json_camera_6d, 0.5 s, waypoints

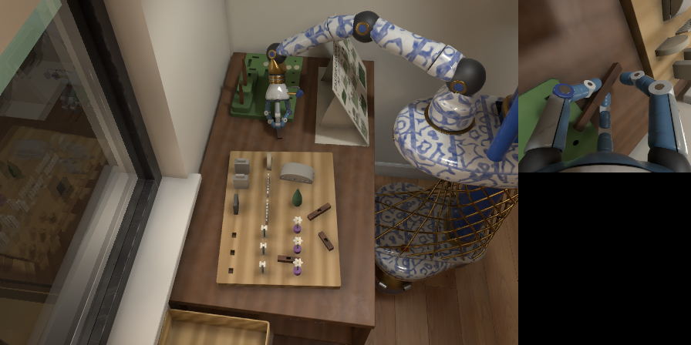R 70 -177 1724, 3 96 29, -89 16 -43, 27, tips 0 -14 147, 29 17 146, -14 9 148. Base. Camera 1299, -4 -61 -79
{"arm": {"position": [0.070, -0.177, 1.724], "rotation": [0.454, 0.240, -0.858, -0.890, 0.160, -0.426], "gripper": 0.027, "thumb": [0.000, -0.014, 0.147], "index": [0.029, 0.017, 0.146], "middle": [-0.014, 0.009, 0.148]}, "base": [0.000, 0.000, 0.000]}

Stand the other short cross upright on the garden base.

{"arm": {"position": [0.069, -0.192, 1.710], "rotation": [0.472, 0.243, -0.848, -0.881, 0.164, -0.443], "gripper": 0.011, "thumb": [0.000, -0.004, 0.141], "index": [0.029, 0.017, 0.146], "middle": [-0.003, -0.006, 0.140]}, "base": [0.000, 0.000, 0.000]}
